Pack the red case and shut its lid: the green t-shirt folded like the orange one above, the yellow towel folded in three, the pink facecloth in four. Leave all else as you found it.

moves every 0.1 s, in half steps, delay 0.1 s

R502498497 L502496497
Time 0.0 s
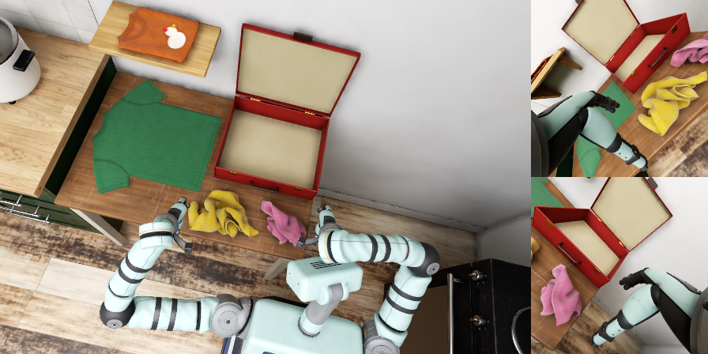C566 R568749318500600500523500597081t513490603i518589604m503590605e633728291 L466761323500600500477500403081t513510603i518411604m503410605e429768259

R500492496e500494496 L500492496
R500480493e503472481 L502480494e500478488
R501466491503500499500e503450469 L501466491503500499500e500458478
R502456489e504438464 L499456490e496446476
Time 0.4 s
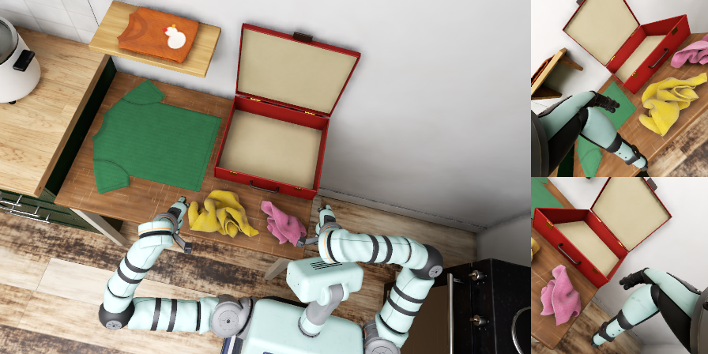C566 R568747318500600500523500597081t513490603i518589604m503590605e633725289 L466759323500600500477500403081t513510603i518411604m503410605e429766258

R501450491e501434465 L500448493e496438483
R500444496502500501500e499434464 L502442497e498434492
R502450501e499442471 L503450499e497444493
R503458502e500450478 L503458499502500501500e495452492
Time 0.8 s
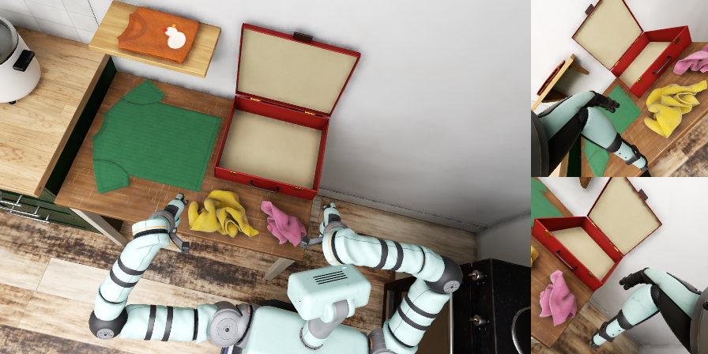C566 R567735316500600502523498597081t513490603i518589604m503590605e634710279 L466747321501600501477501403081t513510603i518411604m503410605e428753253

R503460499e497452482 L503458499e496452495
R502460497e496452483 L502460497e496452495
R502458497e496450483 L502458497e496452495
R501458498e495450482 L501456498e496448495
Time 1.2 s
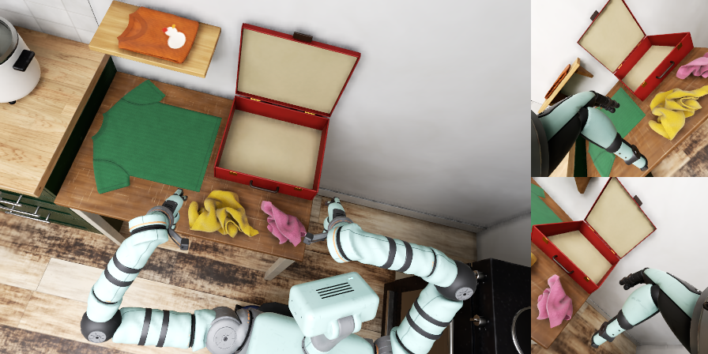C566 R567726317500600501523498597081t513490603i518589604m503590605e633698274 L466739322500600501477501403081t513510603i518411604m503410605e427742251

R503458499e495450482 L501456498e498450496
R503460499e494454484 L501458498e497452498
R503460499500500500500e494454484 L503458499500500500500e497452498
R503458499e494454484 L503458499e498452499
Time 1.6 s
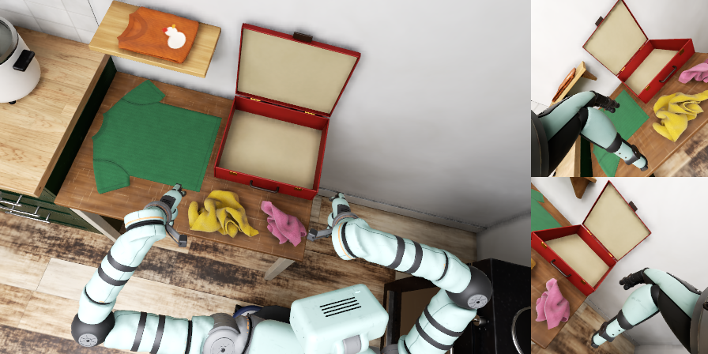C566 R567716317501600501523499597081t513490603i518589604m503590605e632684268 L466729322500600501477501403081t513510603i518411604m503410605e426728250

R503460499e495456485 L503460499e498454499
R503464499e494458487 L501462498e498456499
R503464499e494456487 L503462499500500500500e499458502
R502464501499500502500e492456486 L503462499e499456502
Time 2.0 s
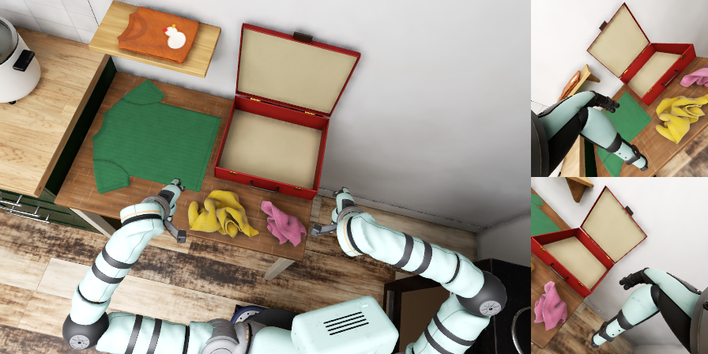C566 R567709318500600501523499597081t513490603i518589604m503590605e631676266 L466722322500600501477501403081t513510603i518411604m503410605e426721250

R502468501e493458489 L503466499e498458499
R504478500e495466492 L504478500499500502500e498466499
R504490500500500500500e495480497 L503488502e500484504
L502496501
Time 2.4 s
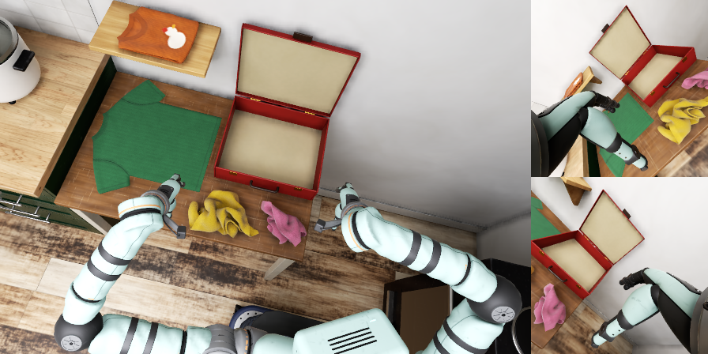C566 R568704318500600500523500597081t513490603i518589604m503590605e630666262 L467716323500600500477500403081t513510603i518411604m503410605e425711250

hold
R501494498500500500500
R500494496
hold
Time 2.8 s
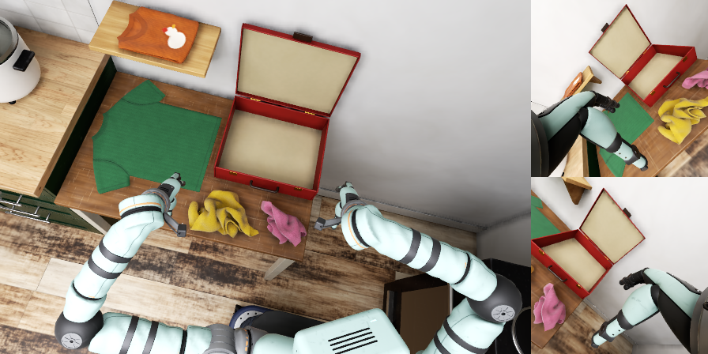C566 R568705319500600500523500597081t513490603i518589604m503590605e630667263 L466716324500600500477500403081t513510603i518411604m503410605e425712250

R516502489 L521486504
R537512486 L548476518
R552518486 L564470526500500500500
R556522483 L567468528
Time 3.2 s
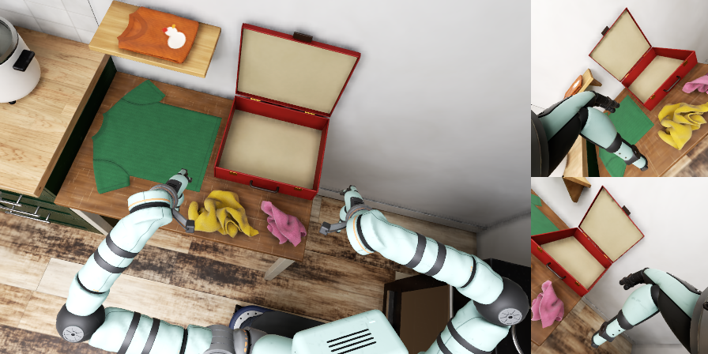C566 R572707317500600500523500597081t513490603i518589604m503590605e634667262 L473714326500600500477500403081t513510603i518411604m503410605e427709254

R554520482 L566468527
R550518482 L562470525
R548520481 L562470525
R550520482 L564470526
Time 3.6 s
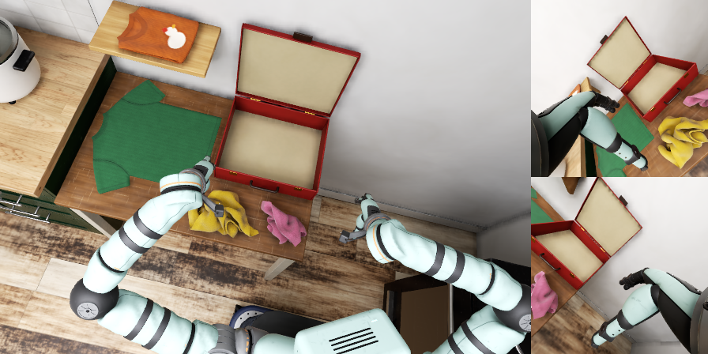C566 R585713313500600500523500597081t513490603i518589604m503590605e648671257 L489707334500600499477499403081t513510603i518411604m503410605e436698266

R551520483 L564470526
R553520484 L564470526
R551520483 L564470526
R551520483 L564470526
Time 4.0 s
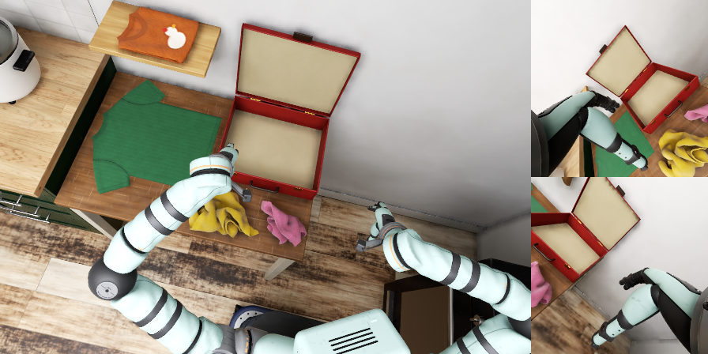C566 R596718310500600500523500597081t513490603i518589604m503590605e658675252 L503701341500600499477499403081t513510603i518411604m503410605e447690275

R550520484 L564470526e556476538
R550520482 L564470526e559478538
R550520482 L563470528e561478534
R548520483 L562470525
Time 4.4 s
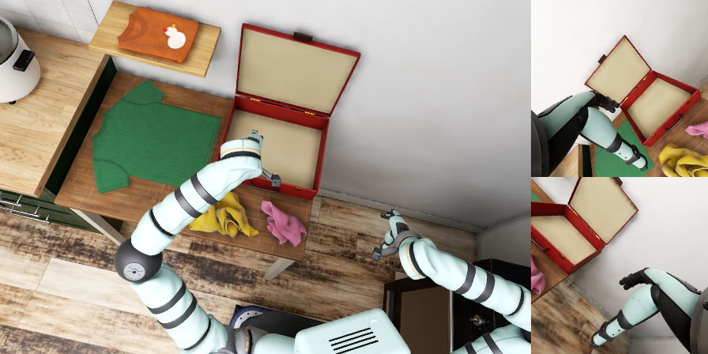C566 R606723307500600500523500597081t513490603i518589604m503590605e665678247 L515696347500600499477499403081t513510603i518411604m503410605e456685281

R534514488 L543480515
R514504492 L517490504
hold
hold
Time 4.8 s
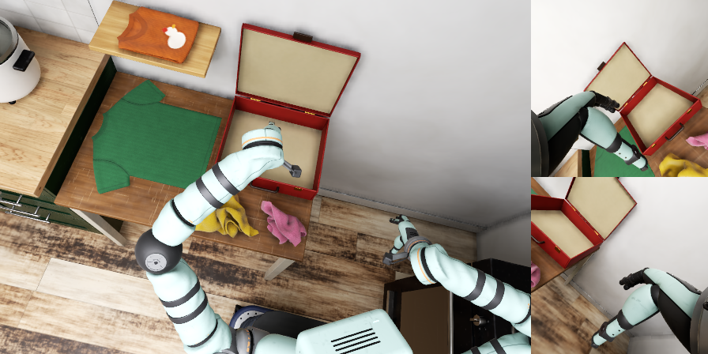C566 R612726306500600500523500597081t513490603i518589604m503590605e670681242 L523693350500600500477500403081t513510603i518411604m503410605e466682285

hold
hold
L502496497
R502494497 L502494497
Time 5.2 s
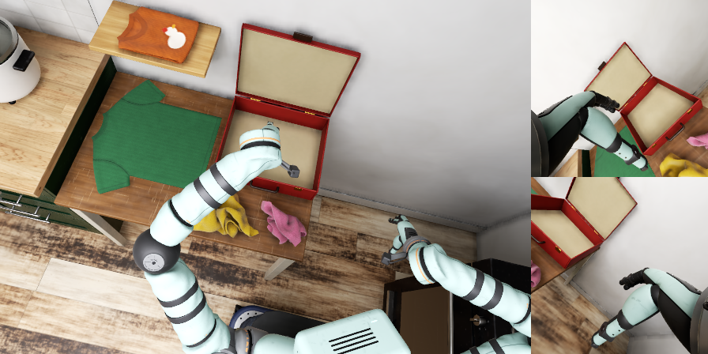C566 R612726306500600500523500597081t513490603i518589604m503590605e670681242 L522693350500600500477500403081t513510603i518411604m503410605e465682285

L500492496
hold
R499496497
hold
hold
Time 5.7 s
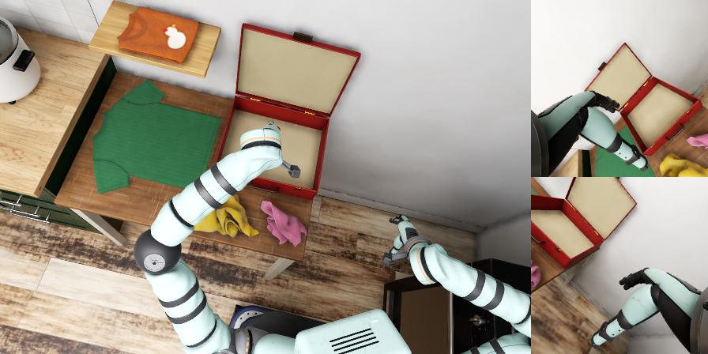C566 R612725305500600500523500597081t513490603i518589604m503590605e670681242 L522692350500600500477500403081t513510603i518411604m503410605e466682285

B501504500
B503511500
B505519500
L489502502 B507526500
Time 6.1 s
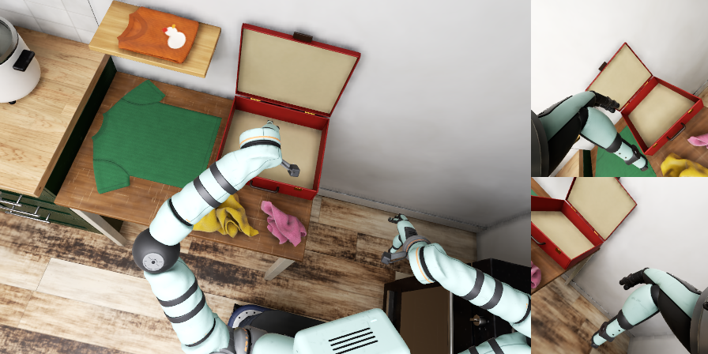C566 R609725307499600500523500597081t513490603i518589604m503590605e666681244 L520692351499600500477500403081t513510603i518411604m503410605e462682287

B509532500
B510539500
B512545500
B513550500
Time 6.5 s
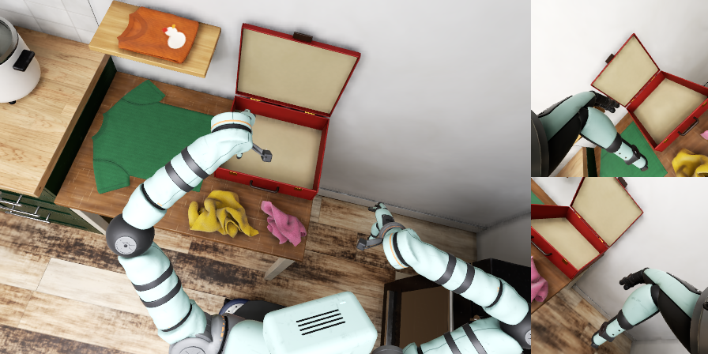C566 R596725315500600500523500597081t513490603i518589604m503590605e655681250 L506692359500600500477500403081t513510603i518411604m503410605e451682292

B514554500
B516559499
B517562499
B517565500
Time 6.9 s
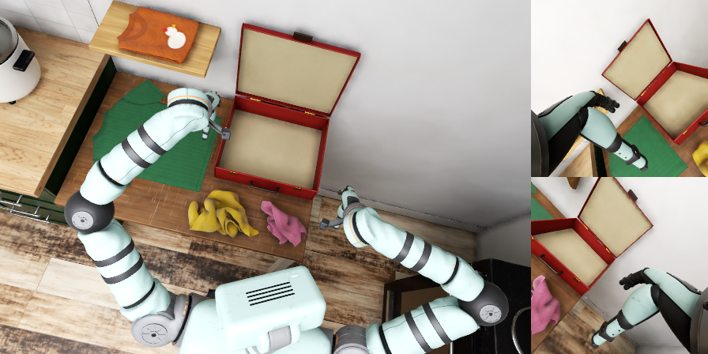C566 R570725328500600500523500597081t513490603i518589604m503590605e628681265 L480692373500600500477500403081t513510603i518411604m503410605e423682308

B517567500
B518567500
B518568500
B518568500
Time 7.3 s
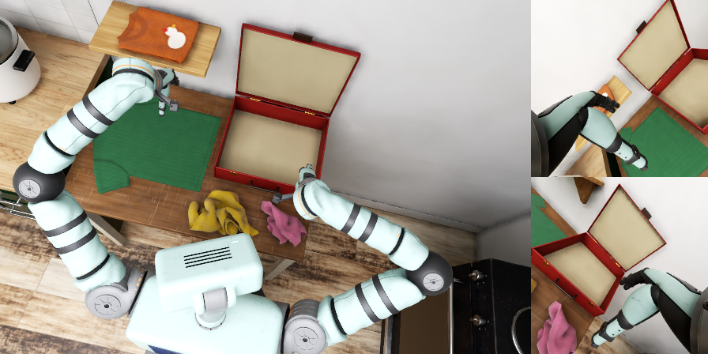C566 R542725343500600500523500597081t513490603i518589604m503590605e600681280 L453692387500600500477500403081t513510603i518411604m503410605e396682322

B518566500
B517564500
B516561500
B515557499
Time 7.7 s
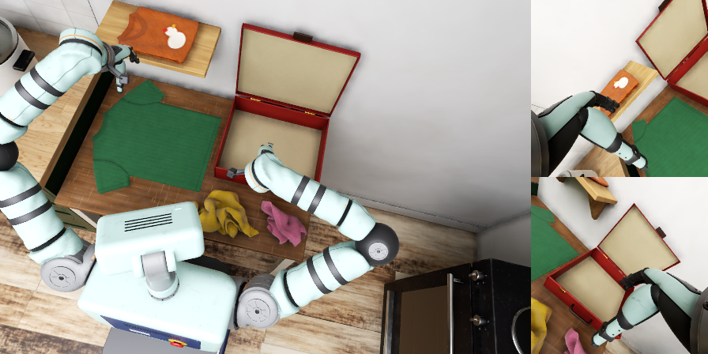C566 R516725357500600500523500597081t513490603i518589604m503590605e574681294 L426693402500600500477500403081t513510603i518411604m503410605e370682336

B514553500
B513548500
B511542500
B510537500
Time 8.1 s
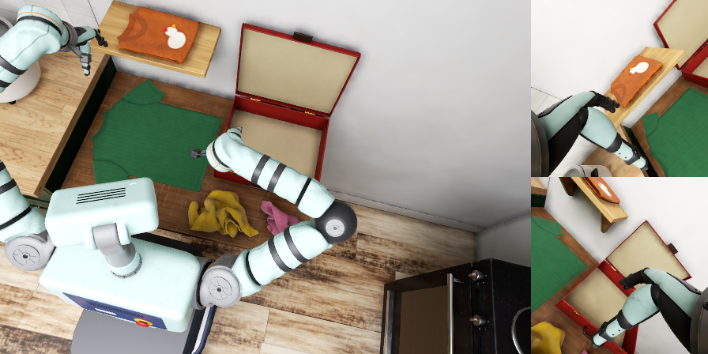C566 R498725367500600500524500597081t513490603i518589604m503590605e559681302 L409693411500600500476500403081t513510603i518411604m503410605e354682345

B508530500
B506523500
B504516500
B502509500
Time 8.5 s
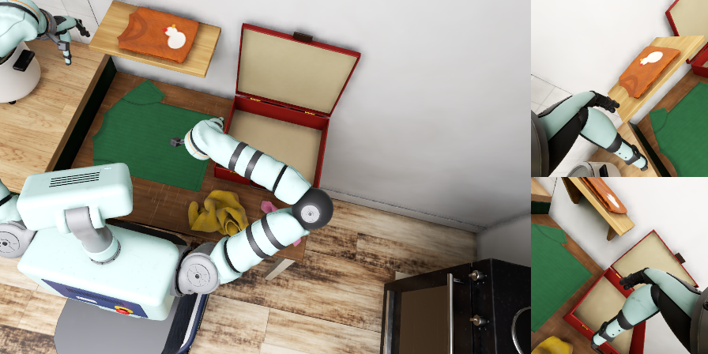C566 R487725373500600500524500597081t513490603i518589604m503590605e547681308 L397693418500600500476500403081t513510603i518411604m503410605e342682352

hold
hold
hold
hold
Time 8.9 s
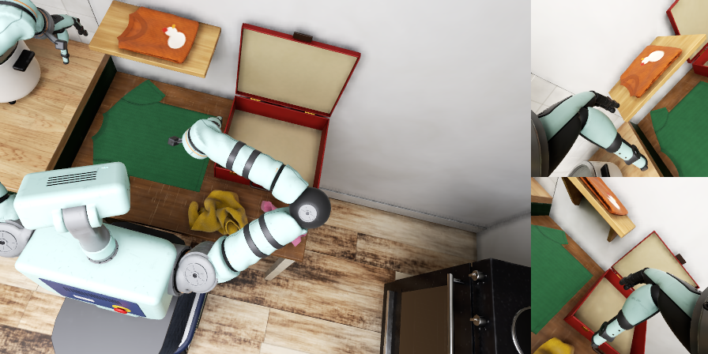C566 R486725373500600500524500597081t513490603i518589604m503590605e544681309 L397692418500600500476500403081t513510603i518411604m503410605e340682353

hold
hold
hold
hold
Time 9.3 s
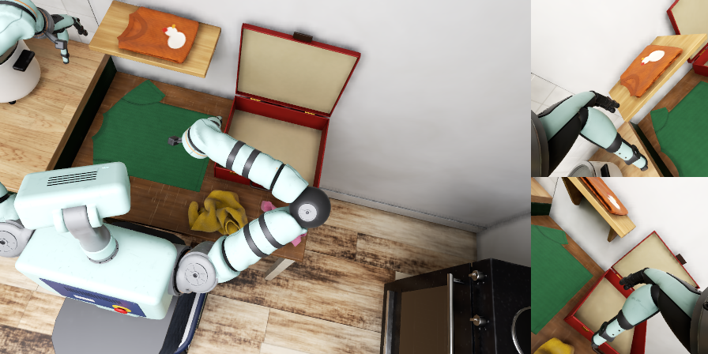C566 R486725373500600500524500597081t513490603i518589604m503590605e544681310 L397693418500600500477500403081t513510603i518411604m503410605e340682353

hold
B497500500
B486500500
B470500501
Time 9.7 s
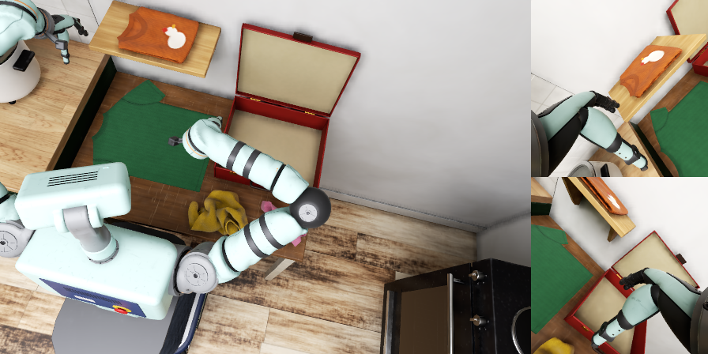C566 R486726373500600500524500597081t513490603i518589604m503590605e544681309 L397693418500600500477500403081t513510603i518411604m503410605e340682352

B457500501
B449500501
B448500501
B454500500
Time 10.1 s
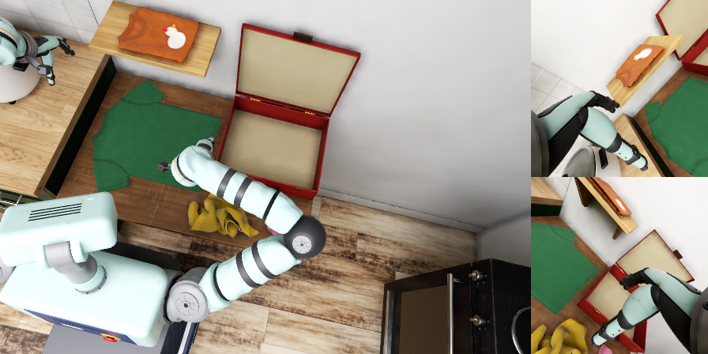C566 R481725352500600501523499597081t513490603i518589604m503590605e540681292 L391692396500600500477500403081t513510603i518411604m503410605e335682335

B466500500
B481500500
hold
hold
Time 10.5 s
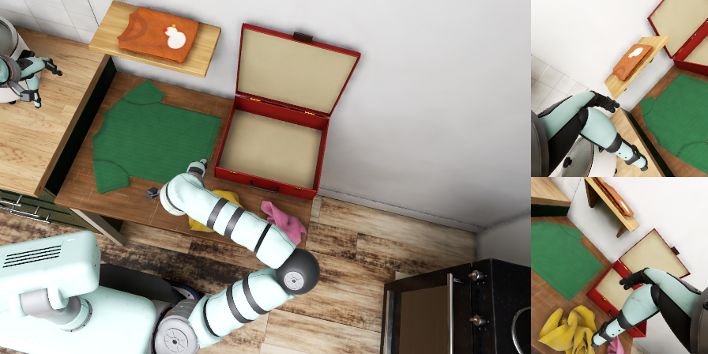C566 R478725340500600500523500597081t513490603i518589604m503590605e536681278 L388692384500600500477500403081t513510603i518411604m503410605e332682321

hold
hold
hold
hold
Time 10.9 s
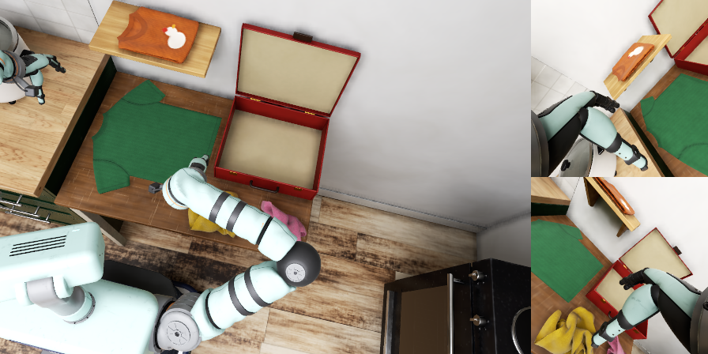C566 R478725342500600500523500597081t513490603i518589604m503590605e537681278 L389693386500600500477500403081t513510603i518411604m503410605e332682321

hold
hold
hold
hold
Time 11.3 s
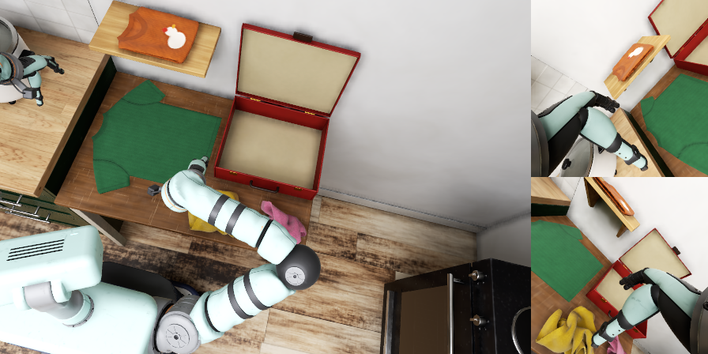C566 R478725342500600500523500597081t513490603i518589604m503590605e536681278 L389693386500600500477500403081t513510603i518411604m503410605e332682321

R494516510t500503501i500498501m500499500 L500528488t500497501i500502501m500501500
R488534526t500510503i500494502m500496501 L502560482t500490503i500506502m500504501
R486544536t500504501i500496501m500496500 L502574485t500496501i500504501m500504500
R486544536t500509502i500494502m500496500 L504574486t500491502i500506502m500504500
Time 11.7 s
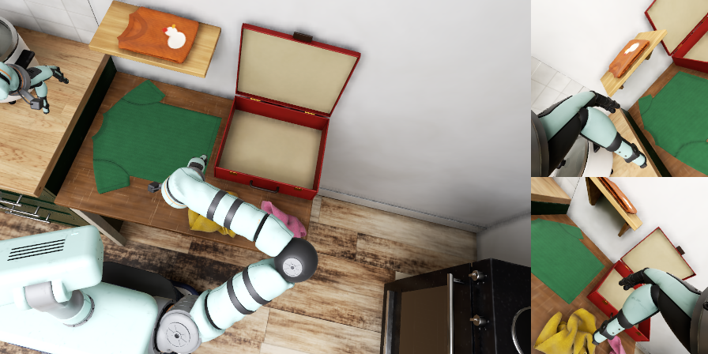C566 R476732347500600500523500597078t513496605i518585606m503587606e535683284 L389704384500600500477500403078t513504605i518415606m503413606e327685319

R489544533t500500499i500501500m500500499 L504574486t500500499i500499500m500500499e477524502
R491544530t500502499i500500499m500496500 L505572484t500498499i500500499m500504500e479524503
R490544527t500500499i500501499m500495500 L505570482t500500499i500499499m500505500e482522503
R490544527t500503500i500500499 L505570482t500497499e486514500
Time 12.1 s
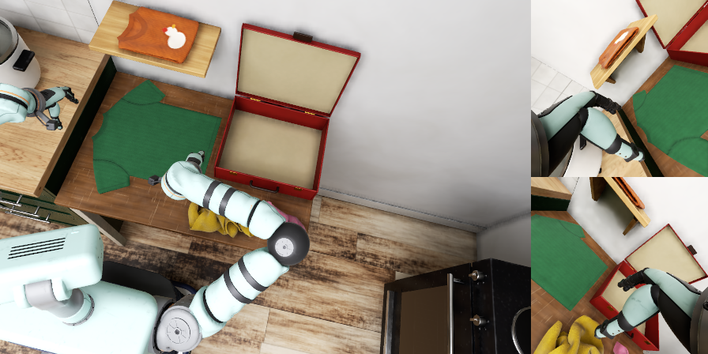C566 R474742354500600500523500597071t513498604i518581607m503583605e532687292 L390721381500600500477500403071t513502604i518419607m504417605e321689319

R491546525m500495500 L504572483m500505500e488512500
R491546525t500505500i500500498m500495500 L504572483t500496500i500500498m500505500e494504498
R494548525t500501500i500503499m500499500 L502572485t500495501i500498499m500501500
R493548522t500509501i500501500m500498500 L504572486t500488501i500501500m500503500
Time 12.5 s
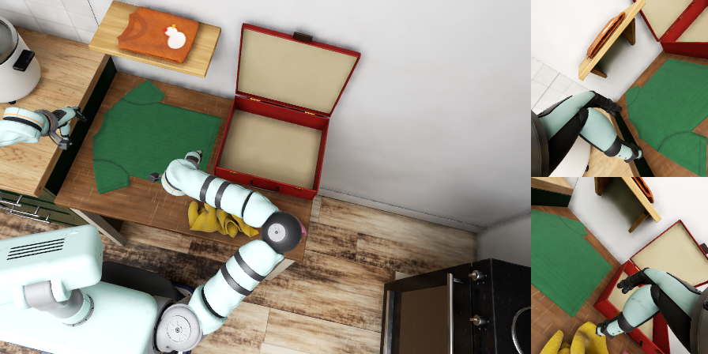C566 R472752360500600500523500597065t513502605i518580607m504578605e530691298 L391735378500600500477500403065t513499604i518421607m504422605e320691319

R493548519t500501500i500503499m500498500 L505574484t500497500i500497499
R495548518t500503500i500495499m500495500 L504572483t500497500i500504499m500505500e510498506
R496548517i500492499m500495500 L502572482i500508499m500505500e509500508
R496548514t500502499i500491499m500495500 L504570483t500498500i500509500m500505500
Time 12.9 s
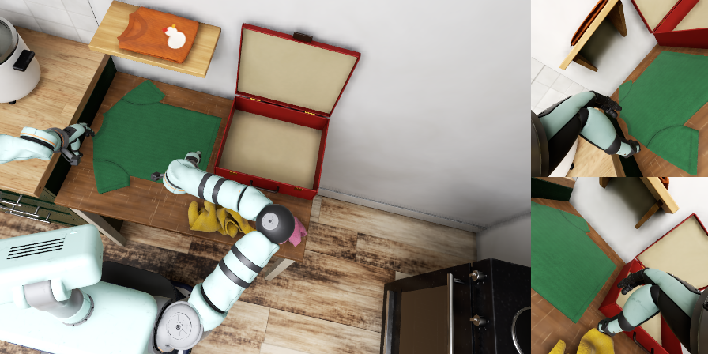C566 R471764365500600500523500597060t513505605i518579606m504575605e527697304 L391752375500600500477500403057t513493605i518421606m504425605e320692320

R496548514t500502500i500496500m500496500 L504572483t500497500i500499500m500501500e517506518
R496550514t500503500i500495500m500496500 L504572483t500488499i500504501m500504500e520506520
R499552513i500497500m500499500 L504572483t500498500i500503500
R497552512t500510500i500493500m500497500 L502572485t500499500i500506500m500505500
